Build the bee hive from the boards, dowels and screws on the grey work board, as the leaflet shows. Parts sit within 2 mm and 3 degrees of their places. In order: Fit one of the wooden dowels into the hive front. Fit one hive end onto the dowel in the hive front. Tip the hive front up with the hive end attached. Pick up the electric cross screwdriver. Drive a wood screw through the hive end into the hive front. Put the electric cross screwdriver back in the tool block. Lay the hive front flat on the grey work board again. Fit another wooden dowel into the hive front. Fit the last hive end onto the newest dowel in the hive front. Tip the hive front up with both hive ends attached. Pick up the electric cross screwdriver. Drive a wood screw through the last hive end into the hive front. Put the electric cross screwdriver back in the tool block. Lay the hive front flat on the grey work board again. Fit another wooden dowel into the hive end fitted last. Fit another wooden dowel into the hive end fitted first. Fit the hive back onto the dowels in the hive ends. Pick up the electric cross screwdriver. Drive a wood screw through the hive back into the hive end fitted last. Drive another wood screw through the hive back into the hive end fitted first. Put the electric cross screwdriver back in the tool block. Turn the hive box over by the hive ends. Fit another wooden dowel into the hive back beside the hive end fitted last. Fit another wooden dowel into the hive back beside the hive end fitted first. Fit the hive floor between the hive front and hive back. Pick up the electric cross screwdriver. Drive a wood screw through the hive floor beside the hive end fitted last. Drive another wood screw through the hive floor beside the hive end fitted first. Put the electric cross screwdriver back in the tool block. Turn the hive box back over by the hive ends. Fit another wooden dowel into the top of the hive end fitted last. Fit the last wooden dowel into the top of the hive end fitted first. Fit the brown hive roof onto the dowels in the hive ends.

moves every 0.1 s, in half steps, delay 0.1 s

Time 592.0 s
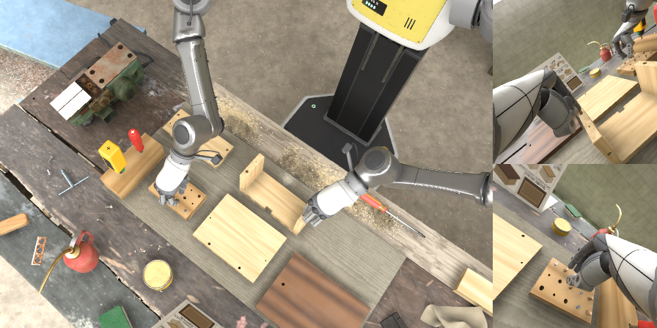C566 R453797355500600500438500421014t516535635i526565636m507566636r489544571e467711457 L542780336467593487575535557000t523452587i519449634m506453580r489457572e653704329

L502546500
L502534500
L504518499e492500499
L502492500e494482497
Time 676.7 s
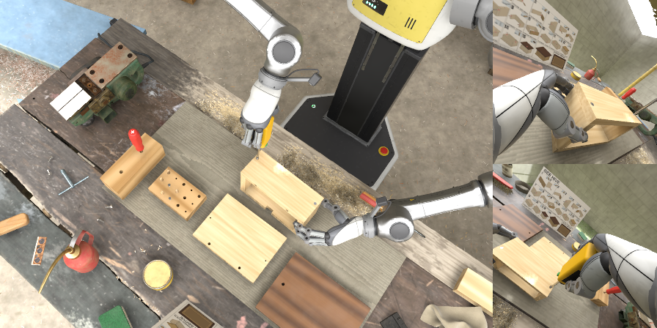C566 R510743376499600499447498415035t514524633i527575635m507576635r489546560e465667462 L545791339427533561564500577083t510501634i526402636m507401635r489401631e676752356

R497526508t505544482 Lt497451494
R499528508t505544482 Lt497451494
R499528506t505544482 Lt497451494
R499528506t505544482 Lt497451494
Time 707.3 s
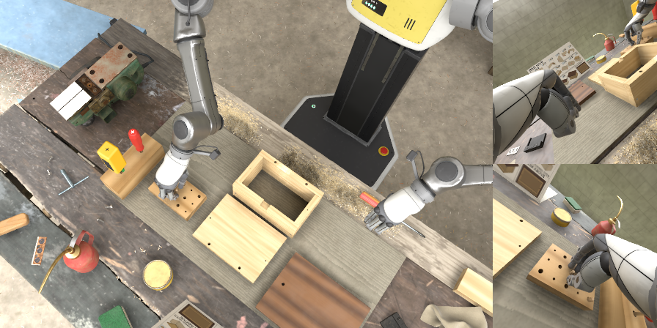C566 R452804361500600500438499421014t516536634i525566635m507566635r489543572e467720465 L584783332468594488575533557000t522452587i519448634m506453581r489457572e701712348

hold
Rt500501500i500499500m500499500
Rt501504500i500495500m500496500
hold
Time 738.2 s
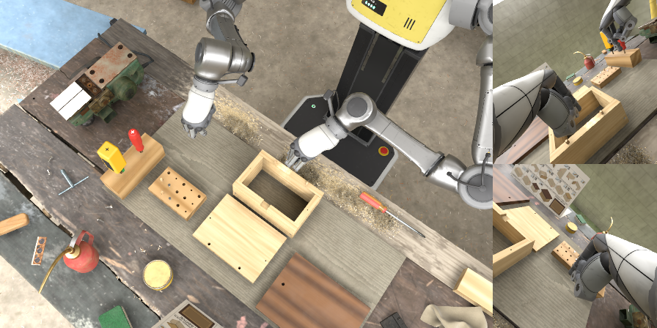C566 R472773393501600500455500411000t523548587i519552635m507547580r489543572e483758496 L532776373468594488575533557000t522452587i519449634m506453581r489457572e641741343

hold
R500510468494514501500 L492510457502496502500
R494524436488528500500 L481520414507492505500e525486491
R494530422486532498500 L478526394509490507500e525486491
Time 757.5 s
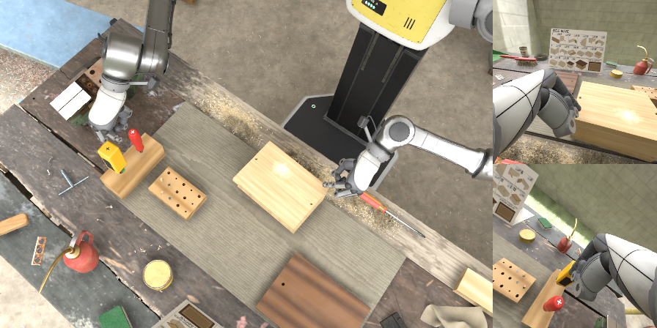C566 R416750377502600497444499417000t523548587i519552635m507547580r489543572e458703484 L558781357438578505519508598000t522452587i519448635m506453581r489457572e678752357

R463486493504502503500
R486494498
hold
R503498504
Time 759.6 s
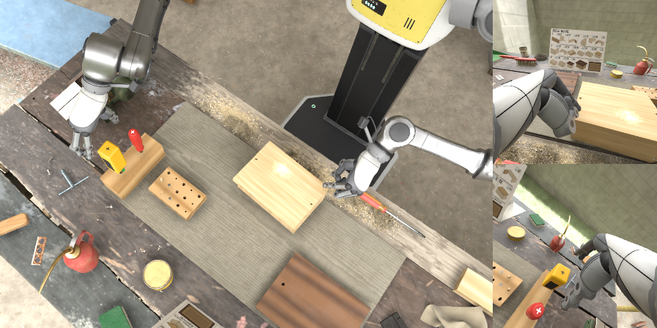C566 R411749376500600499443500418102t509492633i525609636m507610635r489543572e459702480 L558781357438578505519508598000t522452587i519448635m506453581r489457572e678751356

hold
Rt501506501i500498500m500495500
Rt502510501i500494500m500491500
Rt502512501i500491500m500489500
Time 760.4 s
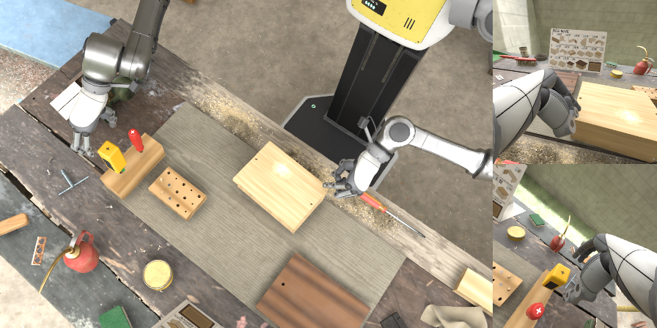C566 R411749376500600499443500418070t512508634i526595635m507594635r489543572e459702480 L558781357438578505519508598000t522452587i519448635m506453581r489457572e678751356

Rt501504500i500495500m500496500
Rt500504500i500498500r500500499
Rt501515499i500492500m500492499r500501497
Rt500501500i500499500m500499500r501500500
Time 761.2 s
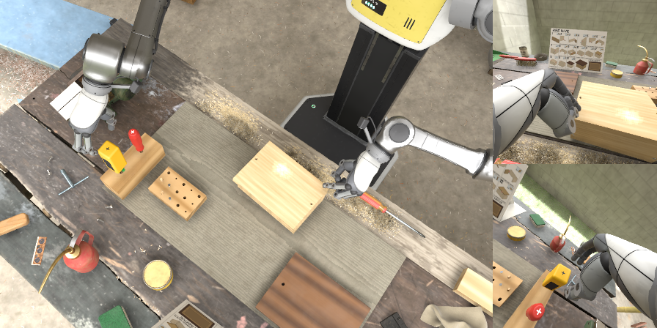C566 R411750374499600500444499417060t512513634i526589635m507589635r489543571e459703479 L558783357438578506519508598000t522452587i519448635m506453581r489457572e679752357

R511546489 L502518500
R505558495500498500500 L502514500
R502560500 L502512502
R500562502e508528487 L502514502i500501500
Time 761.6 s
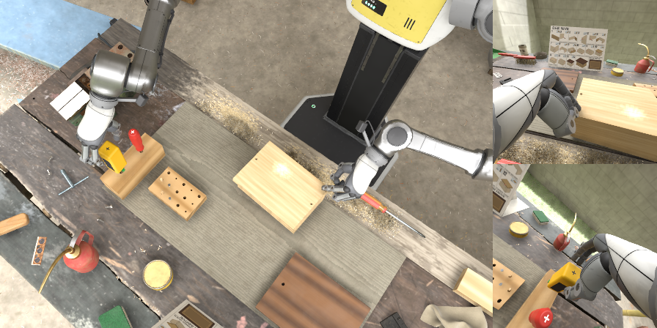C566 R412760372499600500446499416061t512513634i526589635m507590635r489543572e460707477 L558786357438578505519509598000t522452587i519449634m506453581r489457572e679753358

R500562502e508528487 L502520502500500500500
R502556500500500502500e510530487 L502522502i500499500
R500548500e508526487
R500534500
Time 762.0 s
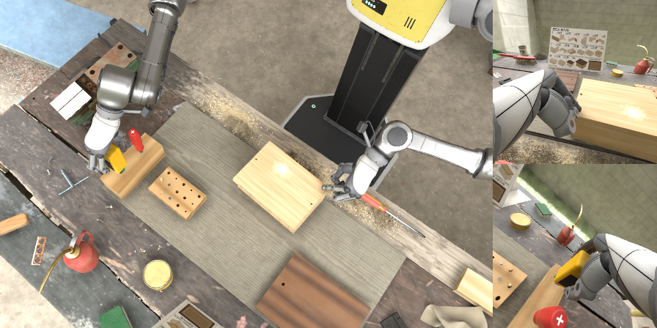C566 R412775373498600500446499416061t512513634i526589635m507590635r489543571e462714475 L558786356437577505519510598000t522453587i519451634m506453581r489457572e680754359

R502520500 Li499499500
R502508500 Li499496501
Li498496502
Li498495502
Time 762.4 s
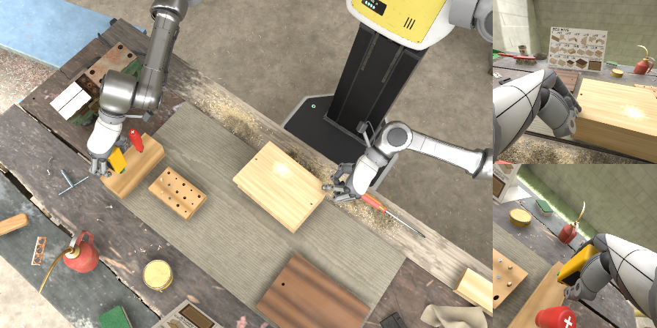C566 R412778373498600500446499416061t512513634i526589635m507590635r489543571e462716474 L557786356437577505519510598000t522453587i519451633m506453581r489457572e680754359

Li498496501
Li499497501
Rr501500500
Li499498501
R502498498 Li499496501
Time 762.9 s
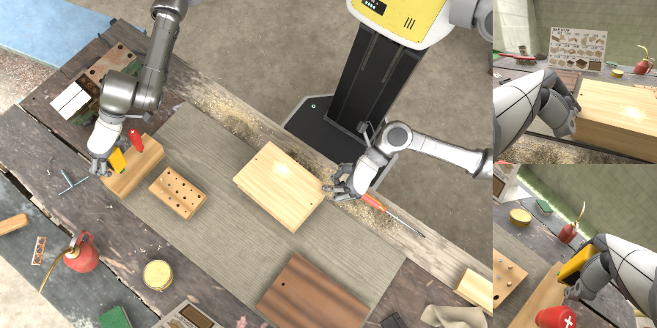C566 R412778373498600500446499416061t512513634i526589635m507590635r489544571e463716474 L558786356437577505519510598000t522452587i519450634m506453581r489457572e680754359

Li498495502
L503520504
Li498494502
Rr499500500 Li499496501
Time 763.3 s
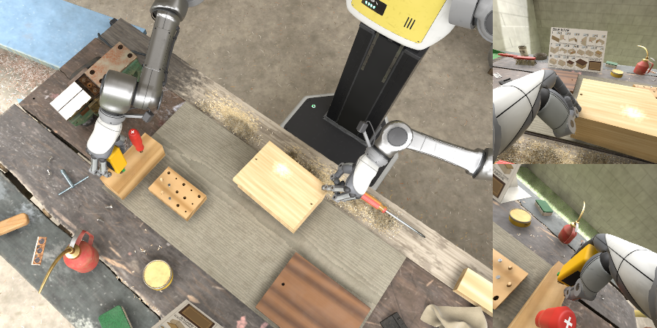C566 R412778373498600500446499416061t512513634i526589635m507590635r490543571e463716474 L558786356437577505519510598000t522452587i519450634m506453581r489457572e680754359

Rt500502500i500498500m500498500 Li499497501
Rt501505500i500495500m500495500 Li499496501
hold
Rt501504500i500495500m500495500 Li499497501
Rt501504500i500495500m500495500 Li498495502
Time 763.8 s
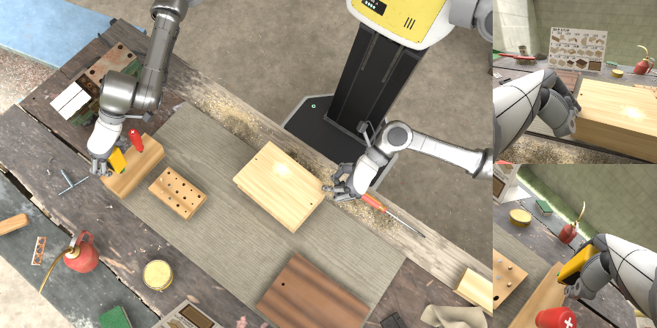C566 R412778372498600500446499416052t513517634i526585636m507585635r489543571e463716474 L558786356437577505519510598000t522452587i519449634m506453581r489457572e680754359

Ri500495500m500495500
Rt501504500i500495500m500495500 Li499496501
Rt501504500i500495500m500495500 Li498494502
Ri500495500m500495500 Li498493502
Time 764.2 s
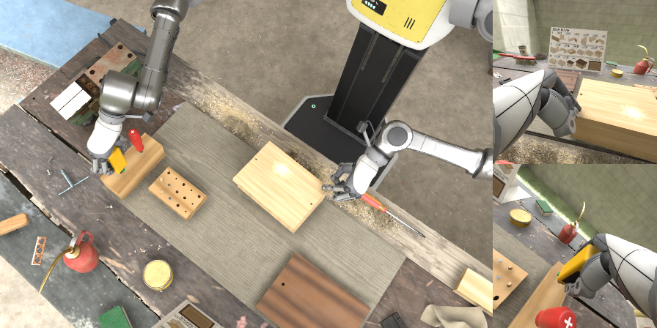C566 R412778372498600500446499416042t514521634i526579636m507579635r489543571e463716474 L557786357437577505519510598000t522452587i519450634m506453581r489457572e680754359

Rt500499500i500499500m501500500
Rt501516497i499492498m500493498r500500498
Rt503533490i498484495m499485494r500500497 Li498492502
R502496500t505544483i497477493m499478491
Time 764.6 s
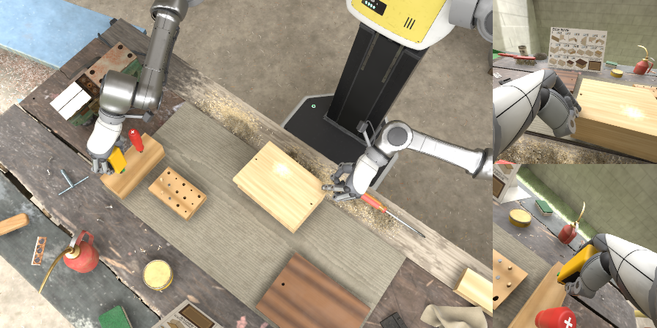C566 R412778372498600500446499416038t514524634i525577635m507578635r489544571e463716474 L558786357437577505519510598000t522453587i519450634m506453581r489457572e680754359

R502480500t503536487i498481494m499482493r500500497
R502458500t502529491i499484496m500486495r500500497 Li498491502
R504434499t503533488i499482495m499483494r500500497
R506418499t504538486i498480494m499481493r500500497
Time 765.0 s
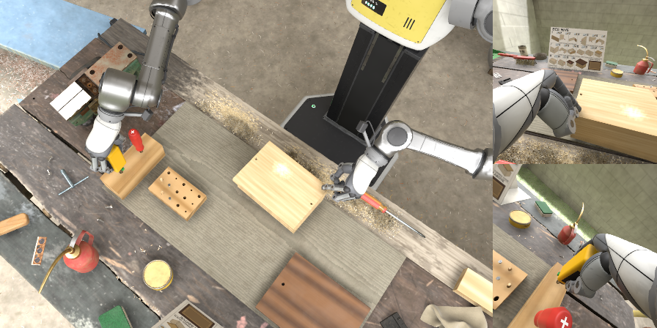C566 R412773373498600500446499416036t514525634i526577635m507577635r489544567e461713475 L557786357437577505519510598000t522453587i519450634m506453581r489457572e680754359

R509414495500500498500t504542483i497478493m499479492r500501497
R521426489t504542483r500501497 Li497490503
R547460476t504542483r500501497
R574492462t504541483r500501497e506504481 Li497489503
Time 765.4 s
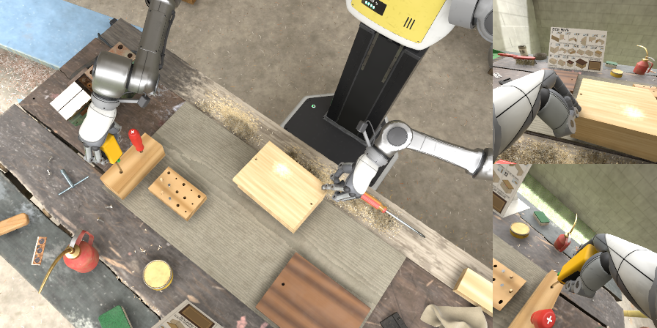C566 R414758372499600500446499416035t514525634i525577635m507577635r489544564e460707476 L557786357437577505519510598000t522453587i519450634m506453581r489457572e680754359

R587510454t504541483e509510473
R589512452t504541483r500501498
R589514454502498498500t504541483r500501499
R585514457t504541483r500501499
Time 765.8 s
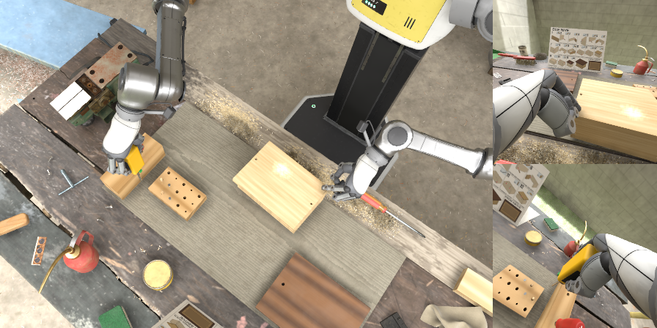C566 R431759363498600500446499416035t514525634i525577635m507577635r489546561e461709472 L558786357437577505519510598000t522452587i519449634m506453581r489457572e680754359

R568522465t504541483
R549530475t504541483
R527526488t504541483
R508516497t504541483
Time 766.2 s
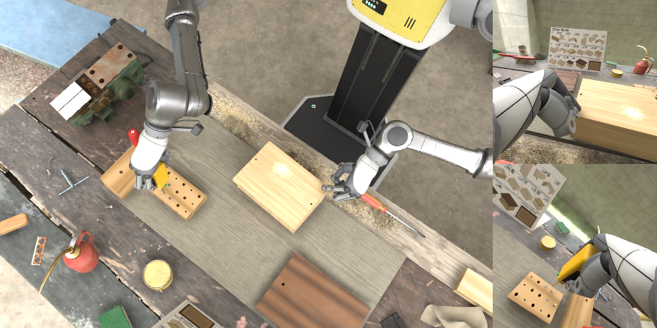C566 R446765355499600501446500416035t514525634i525577635m507577635r489547560e465715465 L558786357437577505519510598000t522452587i519449634m506453581r489457572e680754359

Rt503541483
Rt503541483
Rt503541483
Rt503541483
R502498500500500498500t503541483
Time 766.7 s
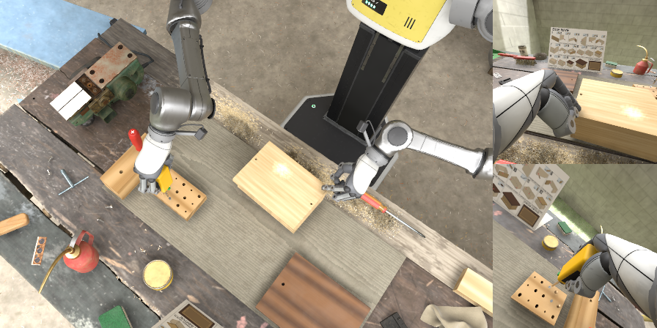C566 R447766355499600501446500416035t514525634i525577635m507577635r489547560e465715465 L558786357437577505519510598000t522452587i519449634m506453581r489457572e680754359

R500504502497500496500t503541483
R499512504496500497500t503541483
R499512504t503541483
R500508500t503541483
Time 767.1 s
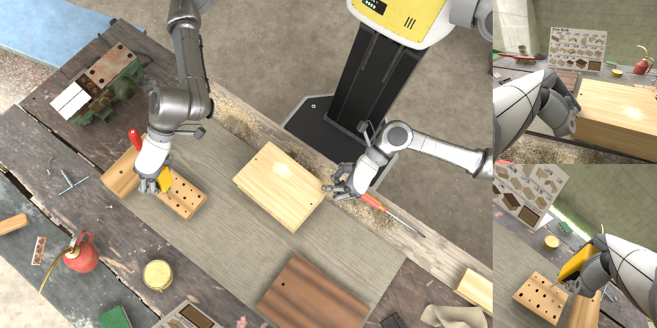C566 R446768355502600499446500416035t514525634i525577635m507577635r489547560e465716466 L558786357437577505519510598000t522452587i519449634m506453581r489457572e680754359

R502504500t503541483
R502504500t503541483
R502504500t503541483
Rt503541483
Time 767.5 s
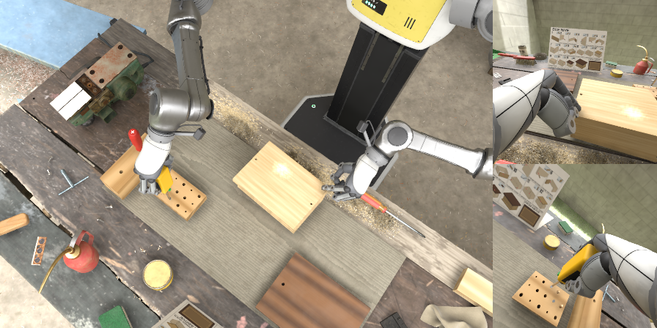C566 R446769355502600498446499416035t514525634i525577635m507577635r489547560e465717466 L558786357437577505519510598000t522452587i519448634m506453581r489457572e680754359

R500506502t503541483 Li498491502
Rt503541483
R500508500t503541483 Li498491502
Rt503541483e499496496 Li497486503
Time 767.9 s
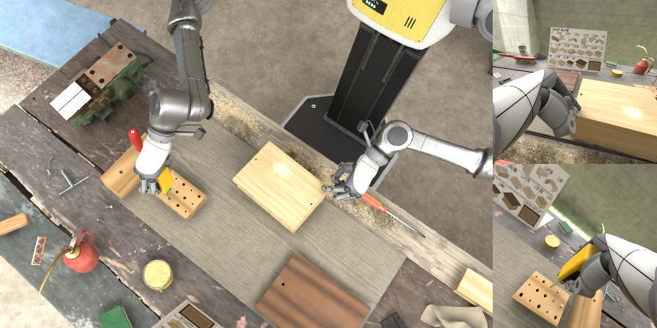C566 R446770355502600498446499416035t514525634i525577635m507577635r489547560e466718466 L558786357437577505519510598000t522452587i519448634m506453581r489457572e680754359

Rt502541483 Li498492502
Rt502541483 Li498493502
Rt502541483 Li498495502
Rt502541483 Li498497501
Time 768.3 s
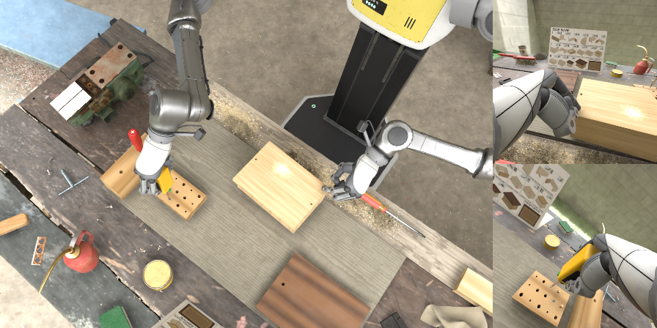C566 R446770355502600498446499416035t514525634i525577635m507577635r489547560e465717466 L558786357437577505519510598000t522452587i519447634m506453581r489457572e680754359

Rt502541483 Li499498501
R500500502t502541483 Li499499501
R500496502t502541483 Li499500500
R502490500t502541483 Li499496501
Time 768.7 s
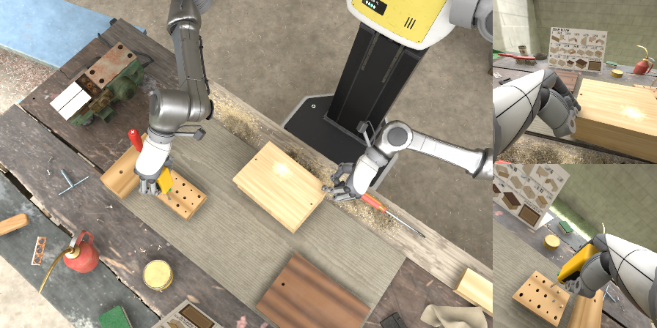C566 R446770355502600499446500416035t514525634i525577635m507577635r489547560e465717467 L557786356437577505519510598000t522452587i519449634m506453581r489457572e680754359

R502478500t502541483 Li499499500
R502462500t502541483 Li500502500
R502446502t502541483 Li499498501
R504434501t502541483 Li500504499
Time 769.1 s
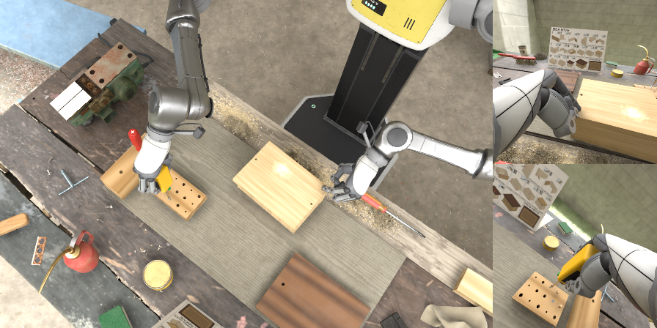C566 R446766355502600499446500416035t514525634i525577635m507577635r489547560e464715467 L557786356437577505519510598000t522452587i519450633m506453581r489457572e680754359

R520424499t502541483
R542418495t502541483
R562418494t502541483 Li500504498
R576422494t502541483e500462482 Li501505498
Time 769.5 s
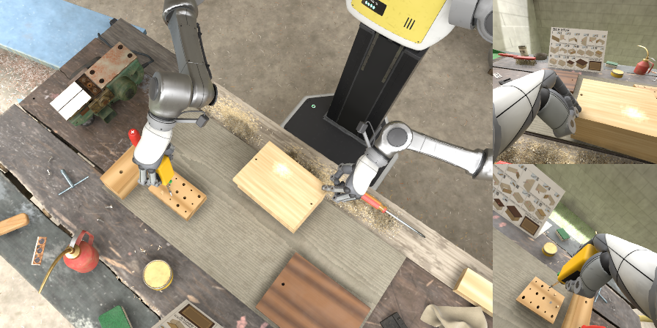C566 R452749354502600498446499416035t514525634i525577635m507577635r489547560e463707466 L557786356437577505519510598000t522452587i519452633m506453581r489457572e680754359

R588440493t502541483
R596458491t501541483 Li501506497
R604476490t501541483 Li500504498
R608490490t501541483
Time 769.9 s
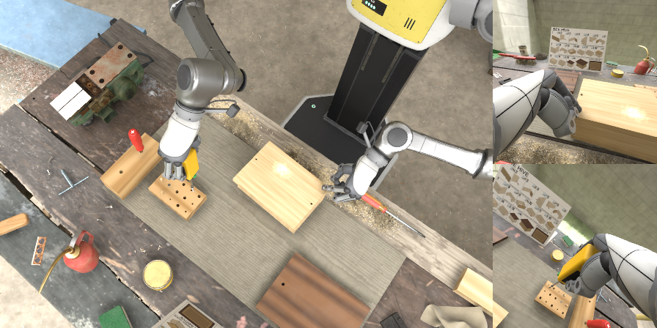C566 R469738353501600498446499416035t514525634i525577635m507577635r489547560e463703462 L558786356437577505519510598000t522452587i520452633m506453581r489457572e680754359

R608498490t501541483 Li500502499
R610496490t501541483e524502450 Li500503499
R608496492t501541483
R608498492t501541483 Li500503498
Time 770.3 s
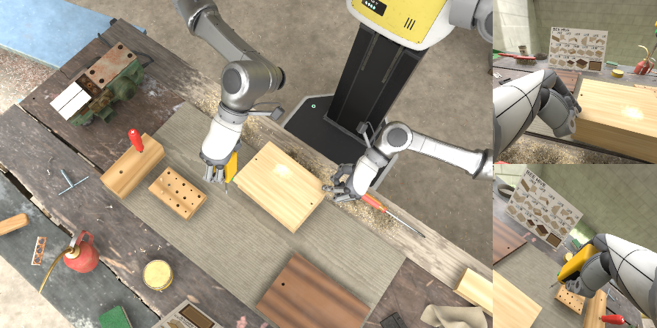C566 R495737350501600498446499416035t514525634i525577635m507577635r489547560e469704451 L557786356437577505519510598000t522452587i519452633m506453581r489457572e680754359

R606498490t501541483
R606496490t501541483
R606498492t501541483e545504440 Li500502499
R606496492t501541483e547496439
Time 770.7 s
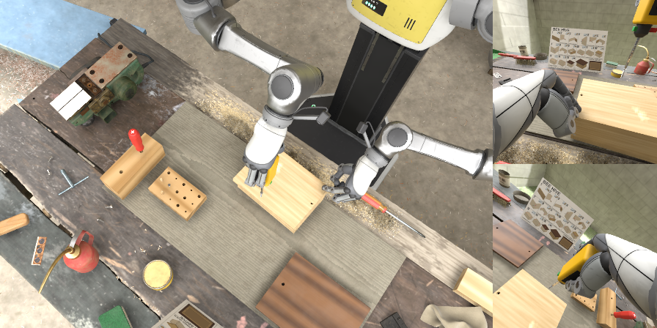C566 R518738348501600498446499416035t514525634i525577635m507577635r489547560e478706438 L557786356437577505519510598000t522452587i519452632m506453581r489457572e680754359

R606496492t501541483
R604498492t501541483 Li500503499
R586510493t501541483
R564520496t501541483 Li501505498
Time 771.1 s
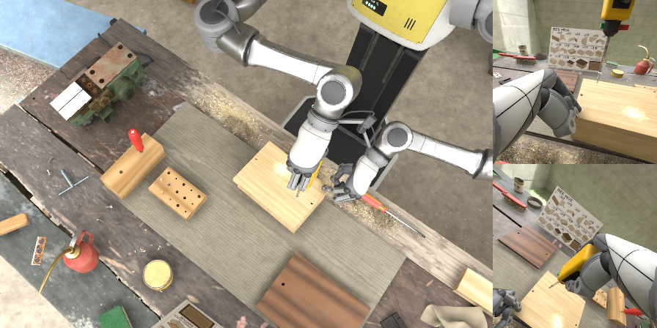C566 R538737346501600498446499416035t514525634i525577635m507577635r489547560e487706428 L558786356437577505519510598000t522452587i519452633m506453581r489457572e680754359

R534520500t501541483 Li501506497
R510514503500498498500t501541483 Li501507497
R499506504t501541483 Li501507497
Rt500541483
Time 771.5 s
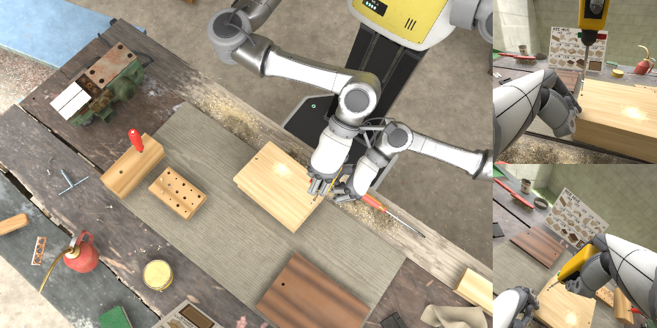C566 R547742345502600499447500415035t514525634i525577635m507577635r489547560e492709424 L558786356437577505519509598000t522452587i520456631m506453581r489457572e680754359

Rt500541483i498478493
Rt500541483
Rt500541483 Li500502499
Rt500541483
R497498504t500541483 Li500501499
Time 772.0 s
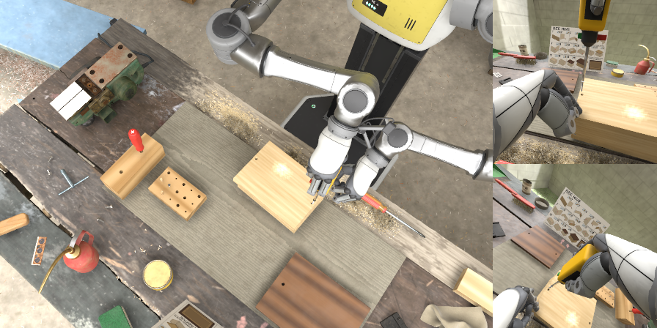C566 R547742345502600499447500415035t514525634i526577635m507577635r489547560e492709424 L558786356437578505519509598000t522452587i520457631m506453581r489457572e680754359

Rt500541483
R497498504t500541483 Li500500499
R499496504t500541483 Li500501500
Rt500541483 Li500501500
